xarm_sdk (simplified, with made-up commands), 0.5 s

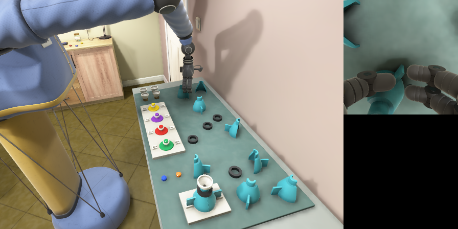R 792 127 71, 0 0 -100, -36 -93 0, 13, tips 0 -19 158, 15 17 160, -15 17 160. Base. Camera 551 -953 668, 9 81 -58, 99 -16 -6
arm.set_servo_cartesian([792.1, 126.8, 70.7, -180.0, 0.1, -21.2])
arm.set_gripper_position(74)
arm.move_thumb(0.0, -18.6, 158.4)
arm.move_index(15.2, 17.3, 159.6)
arm.move_middle(-15.2, 16.8, 159.7)
base.move(0.0, 0.0, 0.0)

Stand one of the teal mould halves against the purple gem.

arm.set_servo_cartesian([792.1, 127.3, 37.2, -179.9, 0.0, -21.2])
arm.set_gripper_position(3)
arm.move_thumb(0.0, -11.6, 158.4)
arm.move_index(15.2, 10.7, 159.7)
arm.move_middle(-15.2, 9.3, 159.8)
base.move(0.0, -0.1, 0.0)
